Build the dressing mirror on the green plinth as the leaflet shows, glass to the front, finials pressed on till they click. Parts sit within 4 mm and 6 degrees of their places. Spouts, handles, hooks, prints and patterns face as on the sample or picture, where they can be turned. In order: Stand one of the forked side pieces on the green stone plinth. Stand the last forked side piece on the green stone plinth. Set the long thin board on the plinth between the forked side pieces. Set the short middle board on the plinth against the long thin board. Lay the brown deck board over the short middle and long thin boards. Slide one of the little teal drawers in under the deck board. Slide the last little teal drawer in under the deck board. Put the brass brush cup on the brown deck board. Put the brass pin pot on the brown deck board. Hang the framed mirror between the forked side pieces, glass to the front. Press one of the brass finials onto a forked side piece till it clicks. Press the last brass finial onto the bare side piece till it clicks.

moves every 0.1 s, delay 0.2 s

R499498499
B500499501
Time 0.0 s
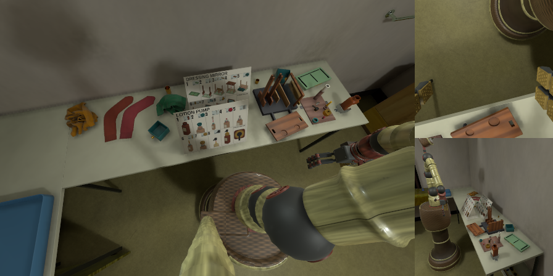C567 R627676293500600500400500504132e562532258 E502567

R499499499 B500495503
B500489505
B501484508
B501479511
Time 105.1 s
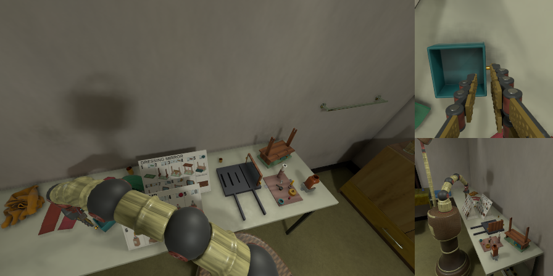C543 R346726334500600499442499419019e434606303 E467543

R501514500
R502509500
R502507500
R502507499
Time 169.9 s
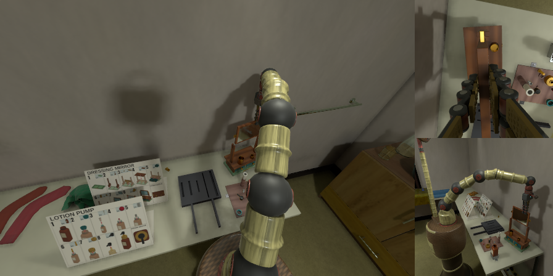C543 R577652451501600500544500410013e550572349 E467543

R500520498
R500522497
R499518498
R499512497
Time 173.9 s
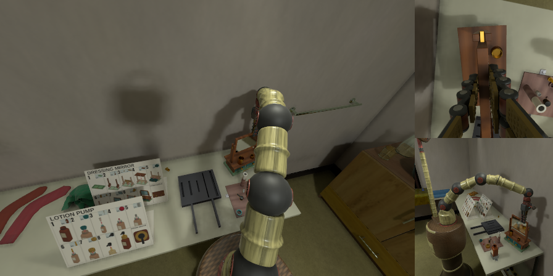C543 R577676451501600500544500410013e551578352 E467543

hold
R500499498
hold
hold
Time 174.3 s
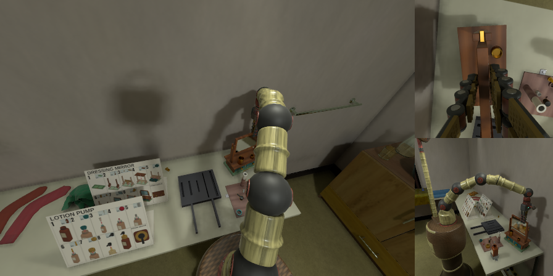C543 R577676451501600500544500410018e551578352 E467543

R500493498
R500482498
R498467498
R495453498
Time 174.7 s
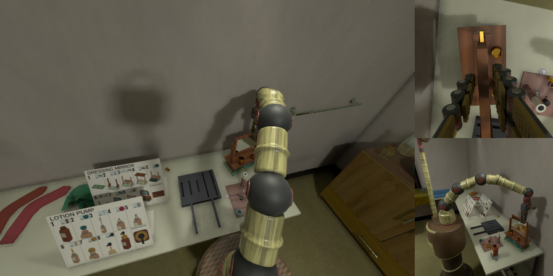C543 R577675451501600500543500410025e551578352 E467543

R487450496500499500500
R473457495500497500500
R460473493500495500526
R451494492500495500500
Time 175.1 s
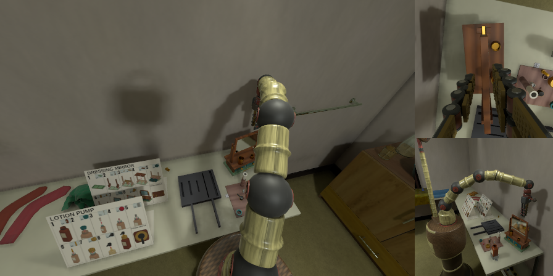C543 R574659451501600501544500410025e548572349 E467543

R449510492500495500500
R450519492499495501500
R451522492499495501500
R452524492500495501500
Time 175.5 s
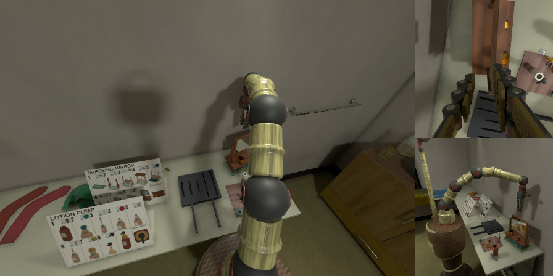C543 R556655449501600501550500414025e540567345 E467543

R451524491501495500500
R451523491501495500500
R451523491500495501500
R452524492500494501500
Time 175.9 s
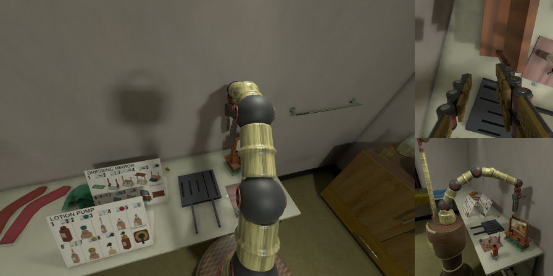C543 R533667446501600501557500418039e531566344 E467543

R452524493500495500500
R451524492500495500500
R451524491500495501500
R451523491500495501500
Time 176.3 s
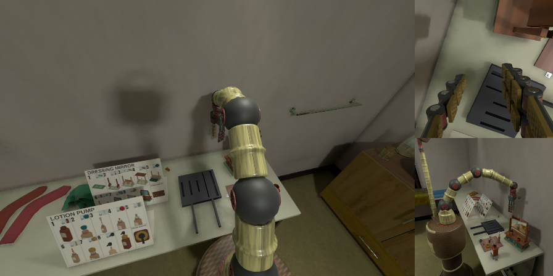C543 R512678443501600500563499422051e522568345 E467543

R452523492500495501500
R452524492501495501500
R452525492501495500500
R451523492501495500500
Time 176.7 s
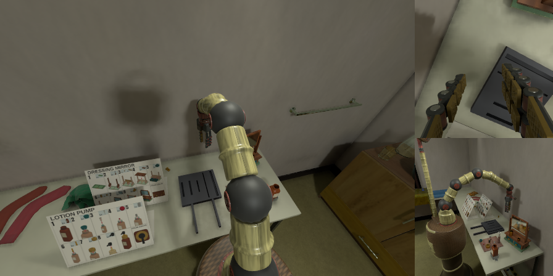C543 R492689441501600500569500428051e513573347 E467543

R451523492500495501500
R451524492500495501500
R452524492500495501500
R452523493501495501500
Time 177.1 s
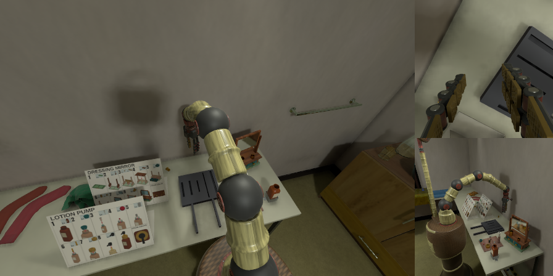C543 R474699439501600500573500432051e502579350 E467543

R452523493501495501500
R452524492501495500500
R452525492500495500500
R453527493500495501500
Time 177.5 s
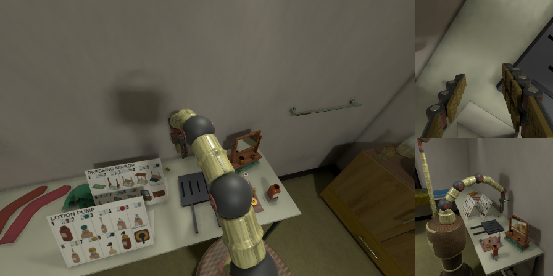C543 R451711436501600500579500438051e491588351 E467543

R456530493500495501500
R460533493501495501500
R467534494501496501500
R480530496
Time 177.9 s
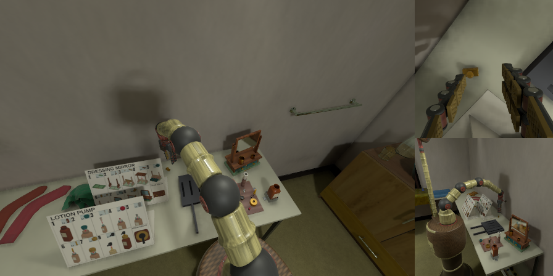C543 R431724433501600500583499444051e480601353 E467543

R491522499
R499510500
hold
hold
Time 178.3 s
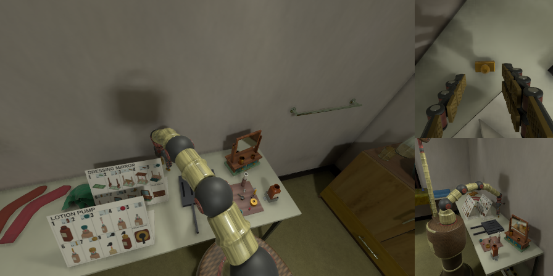C543 R423736432501600500585499447051e473613354 E467543

hold
hold
hold
R502499500
R503499501
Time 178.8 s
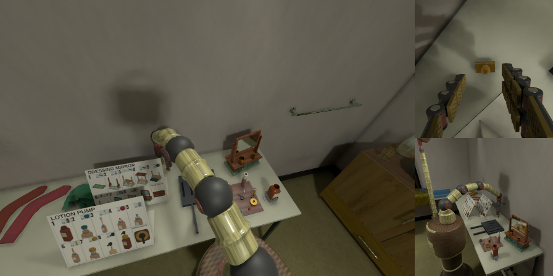C543 R423736432500600501585500447051e473614354 E467543

hold
hold
hold
R503506499
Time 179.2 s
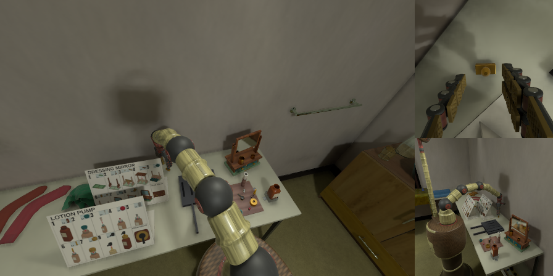C543 R423736433500600501585500447051e473614355 E467543

R504515499
R504520498
R501518499
R501517499
R501515499
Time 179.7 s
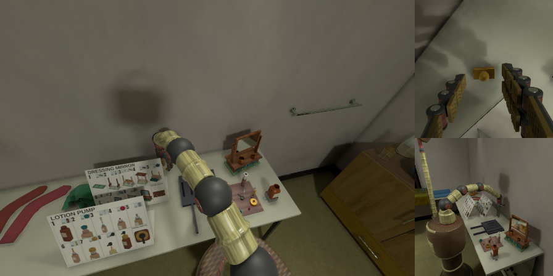C543 R424742433500600501585500447051e473618356 E467543

R501508499
hold
hold
R502498499500500500460
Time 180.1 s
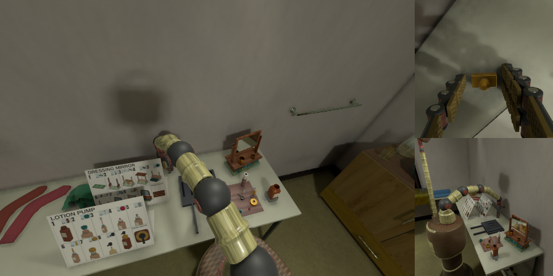C543 R424749432501600501585500447051e472623356 E467543

R502498500500500500460
R502498500500500500460
hold
hold
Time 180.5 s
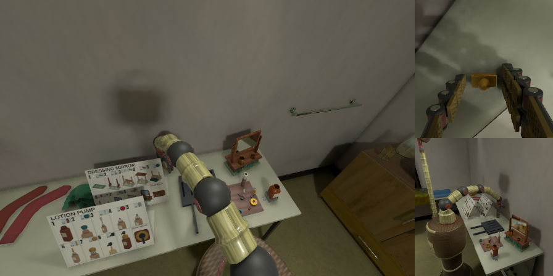C543 R424749433501600501585500447051e472623356 E467543

R501498499500500501460
R501498499500500501461
R501498499500500500500
hold
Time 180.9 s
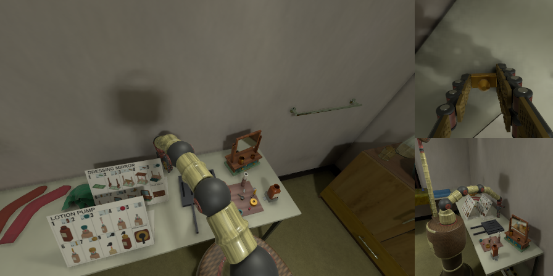C543 R424749433500600501585500447035e473623356 E467543

hold
R502497499
R502492499
R502486499
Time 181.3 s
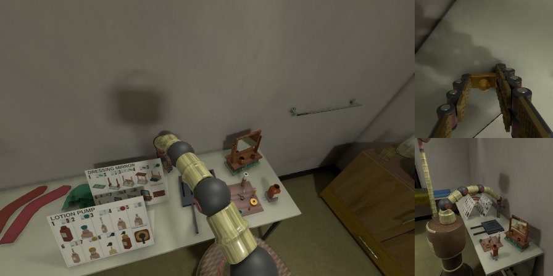C543 R424749433500600501585500447034e472623356 E467543

R501478500
R501476499
R501482500
hold
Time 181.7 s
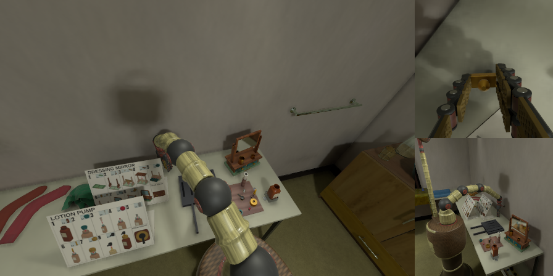C543 R424744432500600501585500447034e473619356 E467543

hold
hold
R513491501500501500500
R526482502500502500500
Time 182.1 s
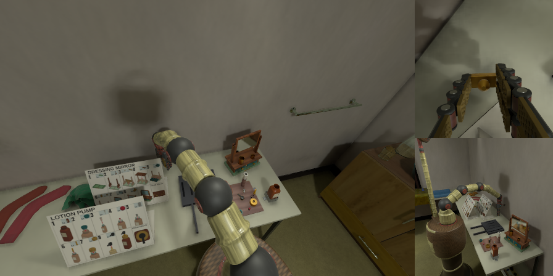C543 R424740433500600501585500447034e473617355 E467543

R538473505500504501500
R545470506500504500500
R548468507500504500500
R548468507499504499500
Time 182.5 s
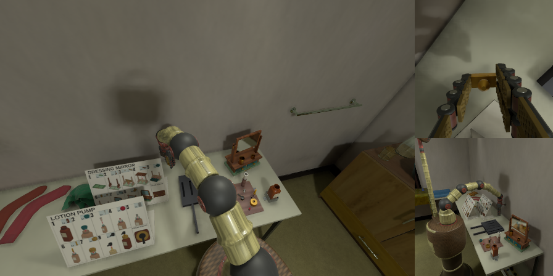C543 R431736434500600501584501445034e479609355 E467543

R549468507499505499500
R548468508499505499500
R548468507500505500500
R549468507500504500500
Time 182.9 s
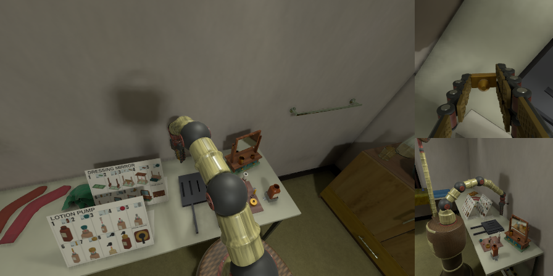C543 R453722437500600501579501439034e490595355 E467543

R549467507500504499500
R548467507499505499500
R547468506499505499500
R548468507500504500500
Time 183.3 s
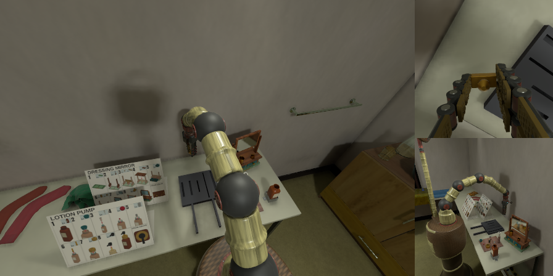C543 R473709440500600501575501434034e501585353 E467543

R548467507500504500500
R548467506500505499500
R547467506500505499500
R547467507500504499500
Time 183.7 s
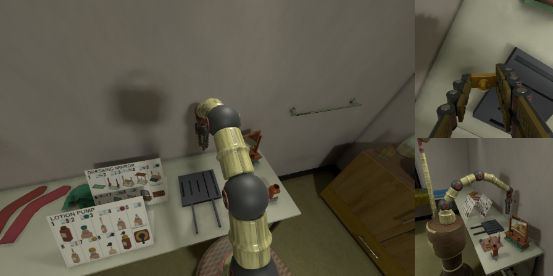C543 R491697443499600501571501430034e512577351 E467543

R547468507500504499500
R547468506500505500500
R547467506500505500500
R547467506500504499500
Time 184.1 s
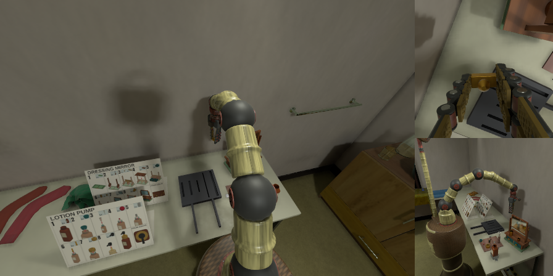C543 R513683447500600501566501425034e522572349 E467543

R547468506500504499500
R547468506500505499500
R548468506500505500500
R548468506500504500500
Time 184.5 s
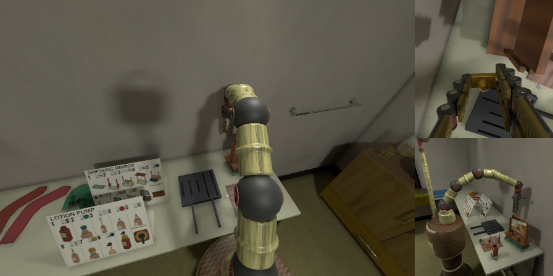C543 R533670450500600501560501420034e531570348 E467543

R547468506500504500500
R547468507500505499500
R547468506500505499500
R547469506500504499500
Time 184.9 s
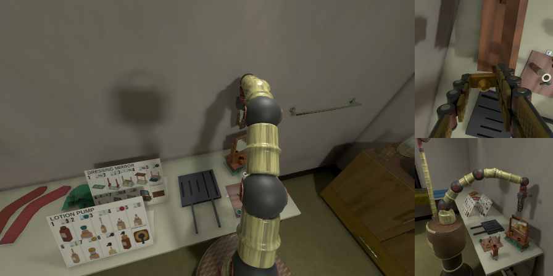C543 R551658452499600500556501417034e540570349 E467543

R549472506500504500500
R550480506500505500500
R548501506500505500500
R541523505501504499500
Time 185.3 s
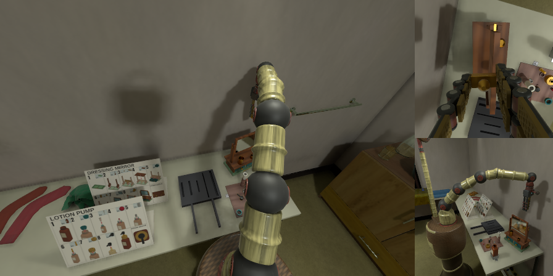C543 R574644456500600500550500413034e549576353 E467543

R526542502
R511550500501501499500
R501555498
R498554498
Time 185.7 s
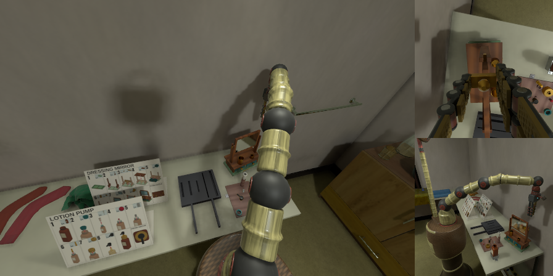C543 R591652458500600500544500410034e557586357 E467543

R499546498
R499534498
R500517497
hold
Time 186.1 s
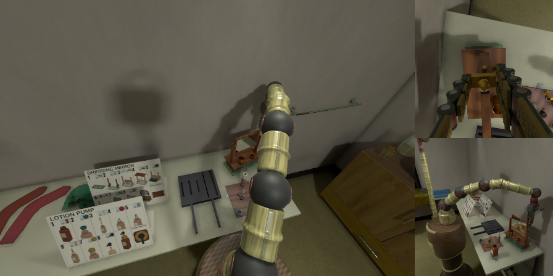C543 R592674459500600500544500410034e559590359 E467543

hold
hold
hold
R499499499
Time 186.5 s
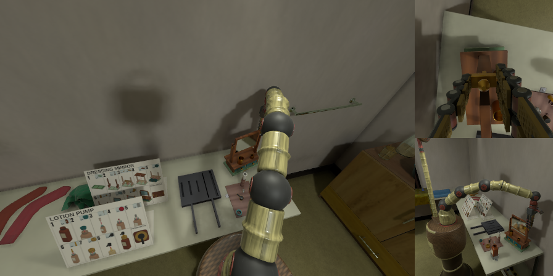C543 R592679458500600501544501410034e559591359 E467543

R498498498
R497498497
hold
hold
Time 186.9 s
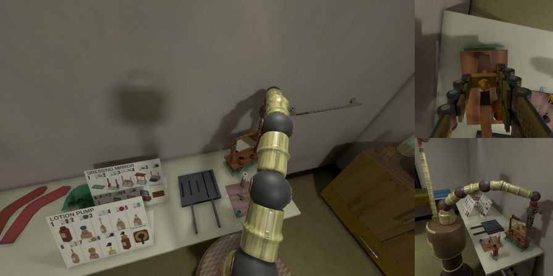C543 R591679458500600501544500410034e559591359 E467543

hold
hold
R498499497
R497500496
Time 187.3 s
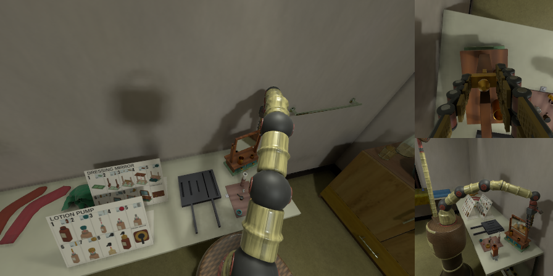C543 R591679458500600501544500410034e558591359 E467543

R495501495
R495501496
R496501497
R498503497
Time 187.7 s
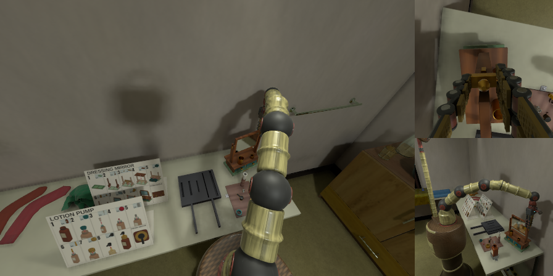C543 R590680457500600501544500410034e558590358 E467543

R499504497
R500504498
R499504498
R499504498
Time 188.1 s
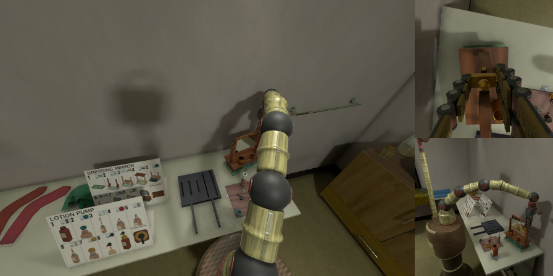C543 R589682457500600501544500410034e557589358 E467543

R499502498
R499498498
hold
hold
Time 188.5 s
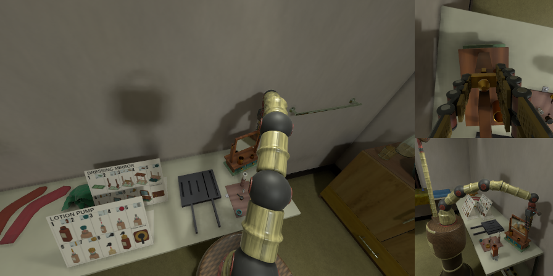C543 R589684457500600501544501410034e558590359 E467543

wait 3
R500500498
R500503498
R499506498
R499508498
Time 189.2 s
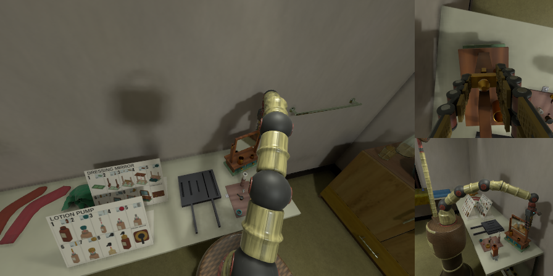C543 R589684457500600501544501410034e557590359 E467543

R499511498
R499513498
R499514498
hold
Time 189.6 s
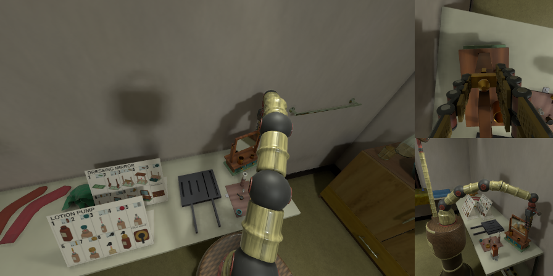C543 R590684459501600501544501410034e558591360 E467543

hold
hold
R498509498
R498505498
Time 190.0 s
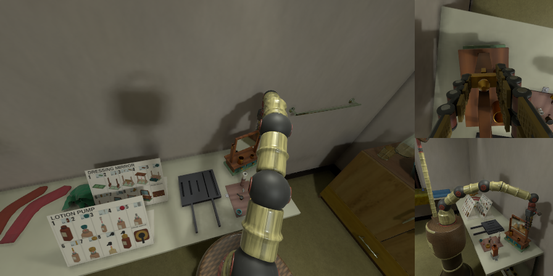C543 R590684459500600501544501410034e558592361 E467543

R498502498
R499499497
hold
hold
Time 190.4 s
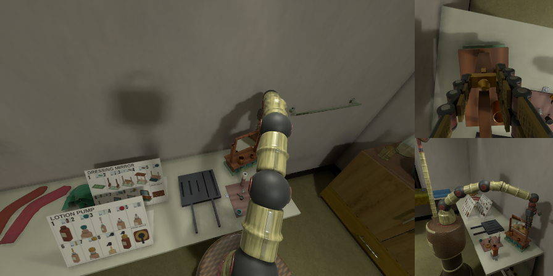C543 R589684458500600500544500410034e558592360 E467543

R499497497
hold
hold
hold
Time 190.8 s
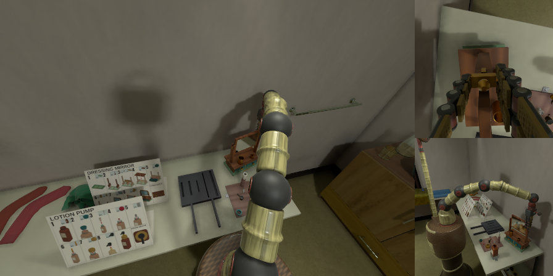C543 R589684457501600501544500410034e557591359 E467543

R500497498500500500512
hold
hold
hold
hold
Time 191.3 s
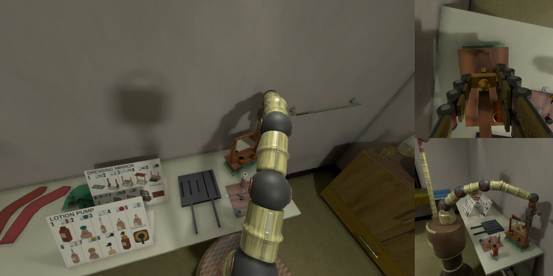C543 R589684457501600501544500410034e557590358 E467543

hold
R499494498
R499484498
R499472498
